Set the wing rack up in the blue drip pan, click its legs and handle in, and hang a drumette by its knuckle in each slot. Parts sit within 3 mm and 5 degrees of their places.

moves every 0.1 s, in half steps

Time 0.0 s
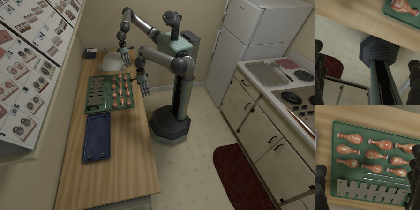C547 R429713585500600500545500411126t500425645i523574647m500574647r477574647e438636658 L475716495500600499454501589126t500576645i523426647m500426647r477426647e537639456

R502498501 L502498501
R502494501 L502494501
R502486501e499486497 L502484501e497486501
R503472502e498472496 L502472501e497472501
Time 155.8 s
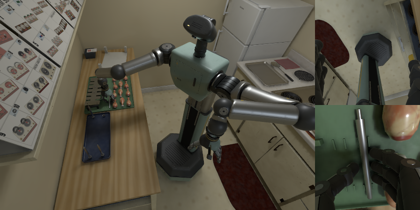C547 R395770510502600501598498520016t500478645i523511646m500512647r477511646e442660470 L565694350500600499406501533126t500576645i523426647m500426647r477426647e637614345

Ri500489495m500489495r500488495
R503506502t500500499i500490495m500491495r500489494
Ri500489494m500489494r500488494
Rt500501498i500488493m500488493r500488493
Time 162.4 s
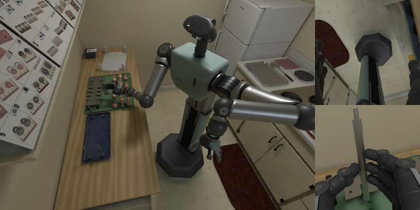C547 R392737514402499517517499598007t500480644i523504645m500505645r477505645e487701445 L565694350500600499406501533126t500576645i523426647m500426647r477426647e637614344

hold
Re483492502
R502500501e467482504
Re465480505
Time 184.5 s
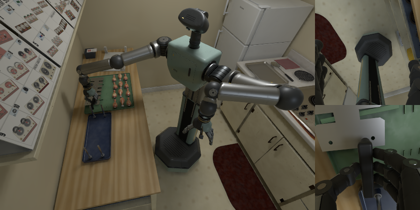C547 R366756499499600500599501511014t500482645i523515647m500514646r477514647e436661500 L560693378500600499406500533126t500576645i523426647m500426647r477426647e633614369

B467444501
B468445501
B468445501
B469446501
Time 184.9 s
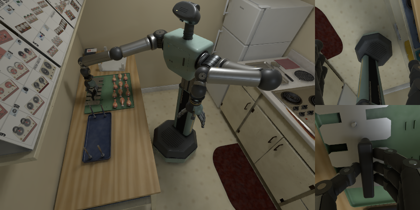C547 R360757526499600500599501512014t500482645i523515647m500514646r477514647e431661527 L554694405500600499406501533126t500576645i523426647m500426647r477426647e627614397

Rt500521491i500489495m500488495r500490496 B471451501
B474457501
B479465501
B484473501
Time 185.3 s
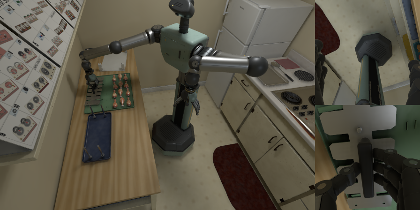C547 R356757546500600499599500512014t500482645i523515646m500514646r477514647e426661548 L550693426500600499406501533126t500576645i523426647m500426647r477426647e623614418

B490482500
hold
hold
hold
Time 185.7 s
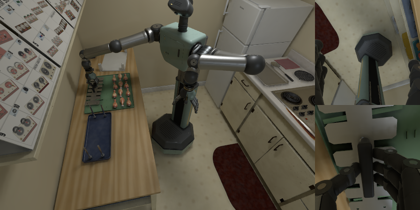C547 R355757548500600500599500512014t500482645i523515646m500514646r477514646e425661553 L550694428500600499406501533126t500576645i523426647m500426647r477426647e622614423

hold
hold
hold
hold
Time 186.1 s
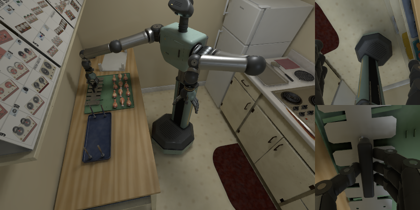C547 R355756549499600500599501512014t500482645i523515646m500514646r477514647e425661553 L550694429500600499406501533126t500576645i523426647m500426647r477426647e622614423

hold
hold
hold
R501498503501498498500
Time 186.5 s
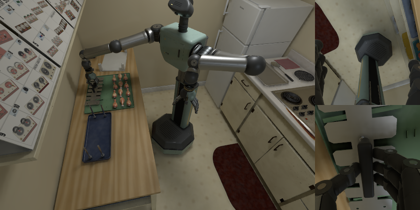C547 R355757548500600500599500512014t500482645i523515646m500514646r477514646e425661553 L550694428500600499406501533126t500576645i523426647m500426647r477426647e622614423

R495496504502494497500e482512563
R493500508e485514563
R497504505500498500500
R503508502
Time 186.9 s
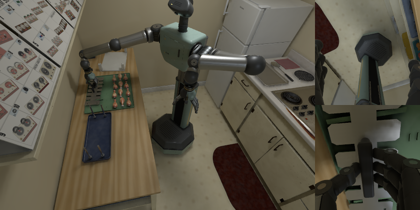C547 R353758549501600501599499515014t500482645i523515646m500514646r477514646e422663564 L550693429500600499406501533126t500576645i523426647m500426647r477426647e622614423

R504504500
R505502499
hold
hold
